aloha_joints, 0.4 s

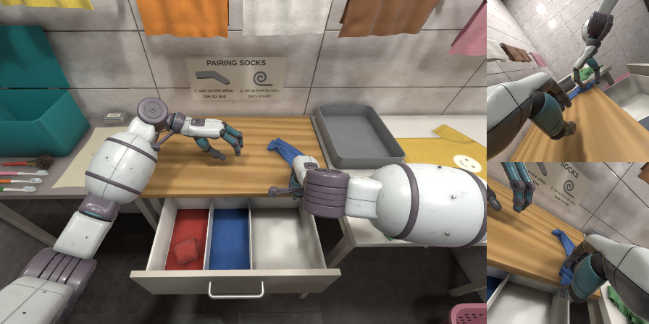R joints 86 55 -87 133 15 -86 92, 605 -164 859, 18 -3 -98, 97 -17 18, 44, tips 21 26 153, 30 90 155, 6 90 155. L joints 58 24 -22 91 94 -80 -61, 707 47 899, 0 -50 -87, 0 87 -50, 36, tips 21 -30 153, 30 -86 154, 6 -86 154. Torso joints 453. Base. Head 0 48. Camera 208 0 1408, 67 0 -74, 0 -100 0
[1.005, 0.421, -0.379, 1.585, 1.642, -1.394, -1.068, 0.30, 0.021, -0.030, 0.153, 0.030, -0.086, 0.154, 0.006, -0.086, 0.154, 1.495, 0.961, -1.522, 2.324, 0.256, -1.503, 1.614, 0.37, 0.021, 0.026, 0.153, 0.030, 0.090, 0.155, 0.006, 0.090, 0.155, 0.453, 0.000, 0.000, 0.000, 0.000, 0.837]

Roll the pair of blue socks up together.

[1.006, 0.421, -0.379, 1.584, 1.642, -1.394, -1.068, 0.30, 0.021, -0.029, 0.153, 0.030, -0.086, 0.154, 0.006, -0.086, 0.155, 1.468, 0.963, -1.542, 2.341, 0.153, -1.516, 1.640, 0.43, 0.021, 0.021, 0.153, 0.030, 0.097, 0.155, 0.006, 0.096, 0.155, 0.453, 0.000, 0.000, 0.000, 0.000, 0.835]
